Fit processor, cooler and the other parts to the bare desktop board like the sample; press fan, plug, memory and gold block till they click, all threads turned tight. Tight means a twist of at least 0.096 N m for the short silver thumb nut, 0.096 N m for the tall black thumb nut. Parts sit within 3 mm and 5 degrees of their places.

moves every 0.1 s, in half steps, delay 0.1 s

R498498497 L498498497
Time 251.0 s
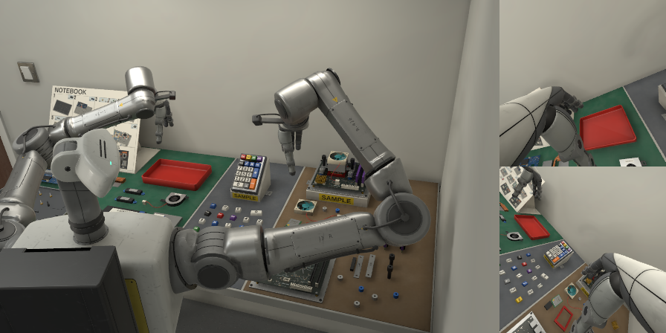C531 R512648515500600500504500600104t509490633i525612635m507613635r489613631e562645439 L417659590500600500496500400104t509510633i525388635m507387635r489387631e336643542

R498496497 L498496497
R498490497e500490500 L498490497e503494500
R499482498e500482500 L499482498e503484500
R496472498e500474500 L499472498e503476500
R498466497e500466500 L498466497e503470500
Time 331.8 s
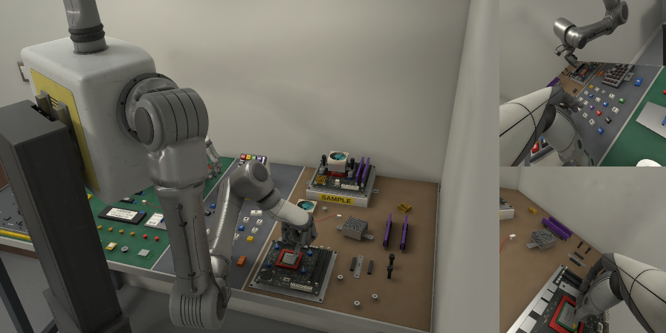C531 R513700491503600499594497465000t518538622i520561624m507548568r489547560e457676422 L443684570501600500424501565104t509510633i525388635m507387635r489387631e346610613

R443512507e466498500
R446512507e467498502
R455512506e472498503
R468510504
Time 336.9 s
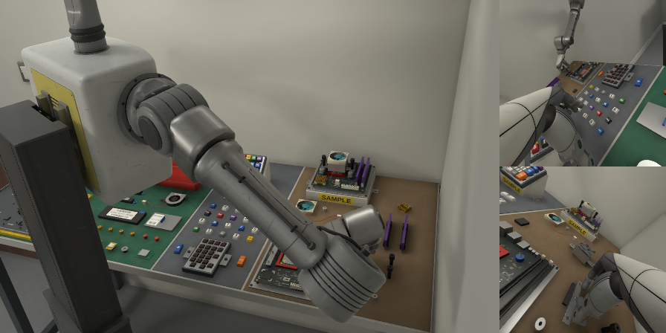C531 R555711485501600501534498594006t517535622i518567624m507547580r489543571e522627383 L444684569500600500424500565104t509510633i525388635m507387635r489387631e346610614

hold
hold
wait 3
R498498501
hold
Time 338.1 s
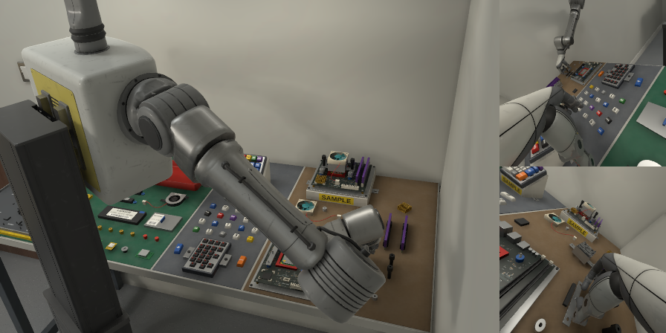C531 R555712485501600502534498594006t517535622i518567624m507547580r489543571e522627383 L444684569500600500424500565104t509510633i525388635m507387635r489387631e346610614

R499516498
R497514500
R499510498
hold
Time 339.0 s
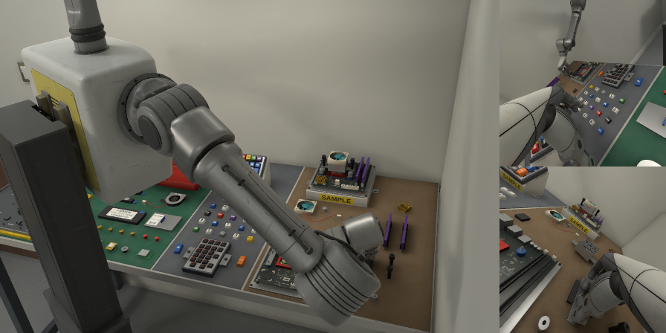C531 R555716485501600503534497594003t517537622i519565623m507547580r489543571e521630384 L444684570500600500424500565104t509510633i525388635m507387635r489387631e346610614

R497500500t501505500i500496500
Rt500499500i500496500
Rt500499500i500496501
Ri500496500
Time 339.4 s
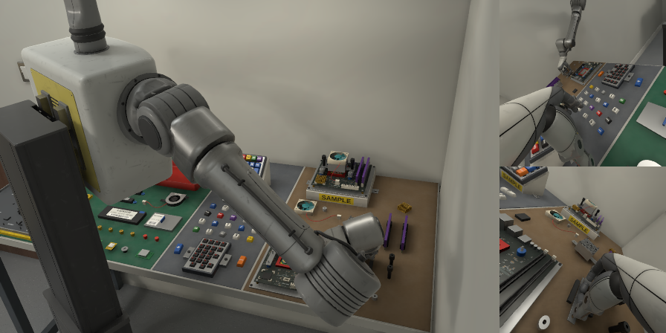C531 R555716485501600503534497594000t518541622i519559623m507547580r489543571e521630384 L444684569500600500424500565104t509510633i525388635m507387635r489387631e346610614

Rt500504499i500499499m500500499
Rt501508498i501497498m500500497r500500497
R498500497t501508498m500500496
R497498490t501506498r500500497
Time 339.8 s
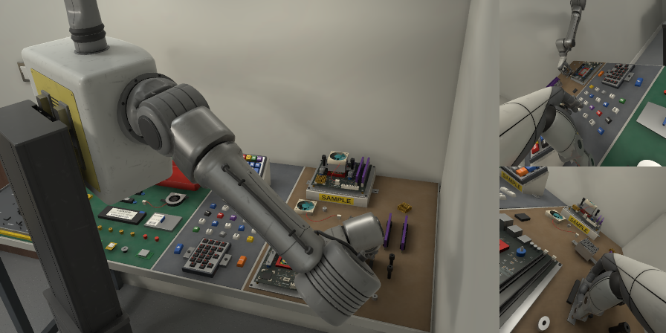C531 R555716485501600503534497594000t518541622i520557623m507547579r489543570e521630384 L444684570500600500424500565104t509510633i525388635m507387635r489387631e346610614

R495498479t500505498i500496498m500500497r500500497
R495498469m500500497r500500497
R494498465t500505499m500500497r500500497
R494498465t500505499m500500497r500501497
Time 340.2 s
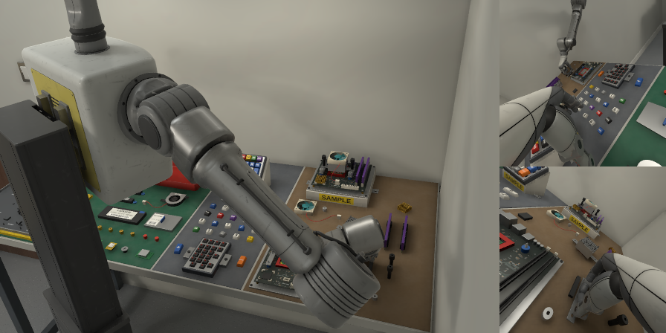C531 R554716482501600503534497594000t518542622i519558623m507547574r490543566e520628382 L444684570500600500424500565104t509510633i525388635m507387635r489387631e346610614

R495498469t500504499i501497498r500500498
R497498482t500501499i500499499m500500501r500500501
Rt500500499i500501500
Rt500499500
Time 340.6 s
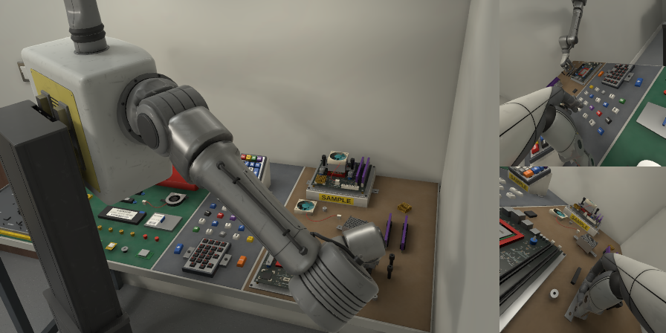C531 R554715476501600503534497594000t518542622i520558623m507547572r490544564e518625378 L444684569500600500424500565104t509510633i525388635m507387635r489387631e346610614

Rt500499500
Rt500498500i500501500
Rt499497500i499503500
Rt499494500i499507500m500500502r500500502
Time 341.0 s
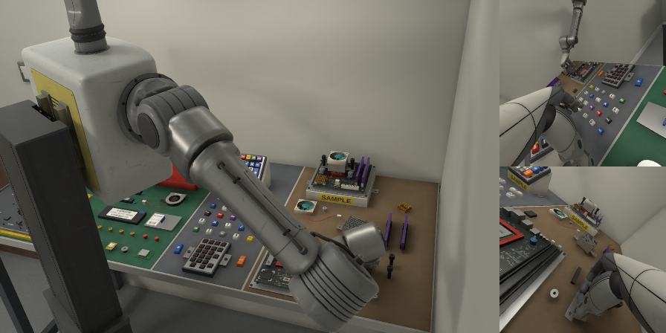C531 R554715476501600503534497594000t518540622i519560623m507547573r490544565e518625378 L444684569500600500424500565104t509510633i525388635m507387635r489387631e346610614

Rr500500504
Rm500500502r500500505
Rm500500502
R497492500i500501500m500500502r500500502
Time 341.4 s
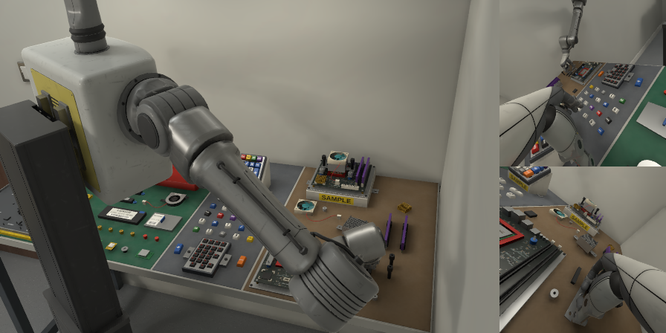C531 R554715476501600503534497594006t517535622i518566623m507547576r490543569e518625378 L444684569500600500424500565104t509510633i525388635m507387635r489387631e346610614

R497484500m500500502r500500501
R499476498m499500502
R499474498m499500502
R499480498m500500502
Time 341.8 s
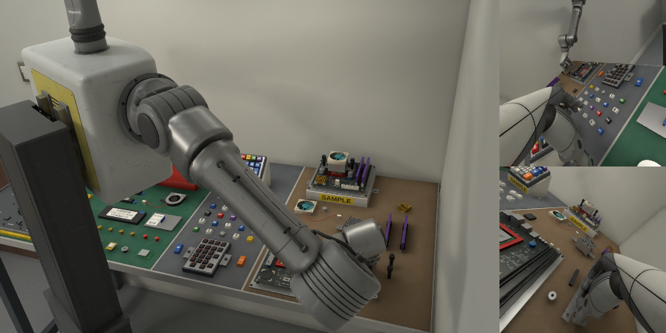C531 R554712476501600503534497594007t517534622i518567624m507547578r489544571e519624377 L444684569500600500424500565104t509510633i525388635m507387635r489387631e346610614

R497486500
Rm500500501
hold
hold
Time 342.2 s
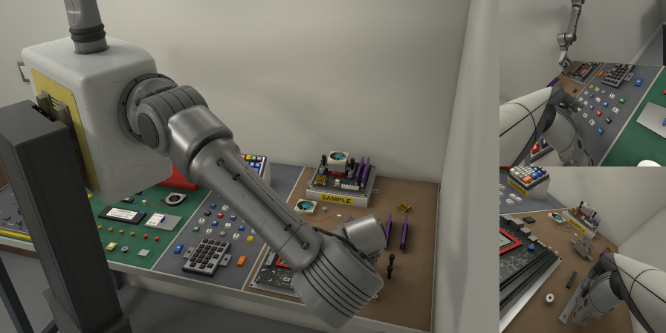C531 R554710476501600503534497594007t517534622i519567624m507547580r489544571e519622376 L444684569500600500424500565104t509510633i525388635m507387635r489387631e346610614

R497496500500526500500
R494494499500556500500
R493492498499588498500
R495490496499608498500
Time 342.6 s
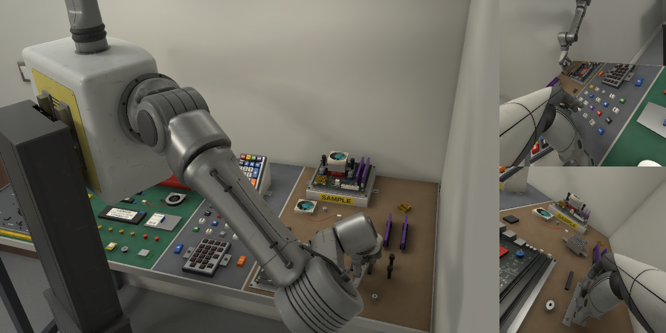C531 R553709476501600502563498577007t517534622i519567624m507547580r489544571e506636376 L444684569500600500424500565104t509510633i525388635m507387635r489387631e346610614

R496494495499620498500e379648578
R496498495499622498500
R496500498498622497500
R496502498496618498500e439594648
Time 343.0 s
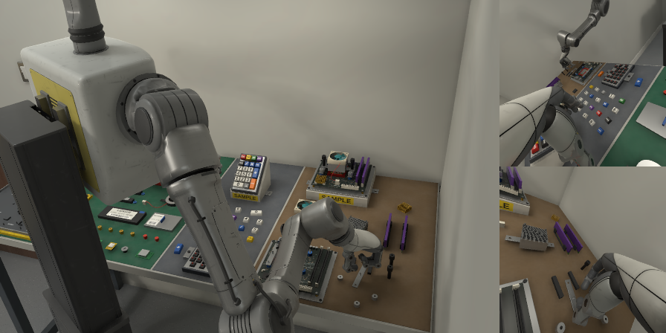C531 R553709475501600502599498515007t517534622i519567624m507547580r489544571e489658388 L444684570500600500424500565104t509510633i525388635m507387635r489387631e346610614

R494502499497598500500
R496504498497574500500
R498506497497544500500
R498508497
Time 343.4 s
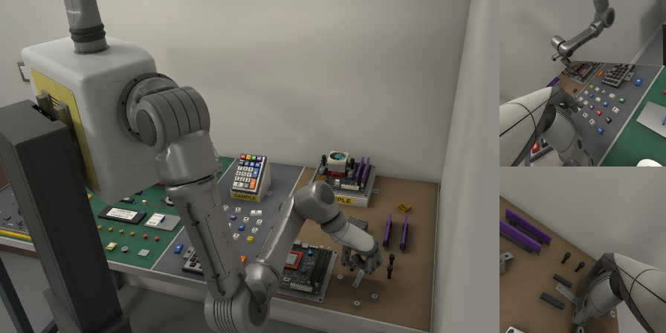C531 R552710475502600500589499454007t517534622i519567624m507547580r489544571e478672413 L444684570500600500424500565104t509510633i525388635m507387635r489387631e346610614

R499506498
R499504498
hold
hold
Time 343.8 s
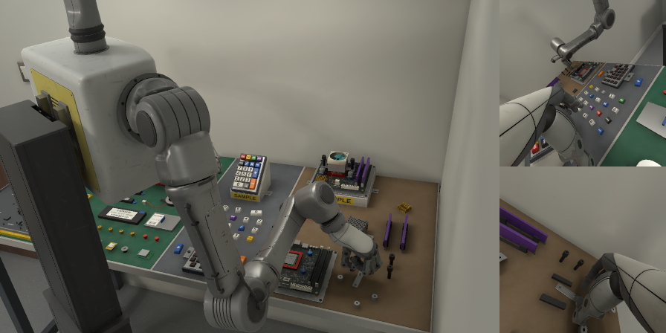C531 R552711475502600499587498451007t517534622i519567624m507547580r489544571e478673416 L444684570501600500424500565104t509510633i525388635m507387635r489387631e346610614

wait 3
R500500497
hold
hold
R499498496
hold
R500500497
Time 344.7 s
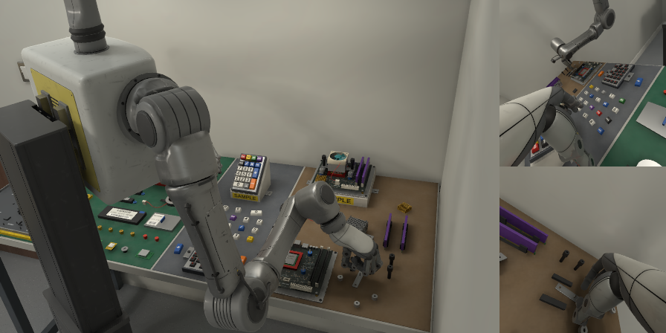C531 R552711475502600499587498451007t517534622i519567624m507547580r489544571e478673416 L444684570501600500424500565104t509510633i525388635m507387635r489387631e346610614

R500508497
R499516496
R499520496
R499518498
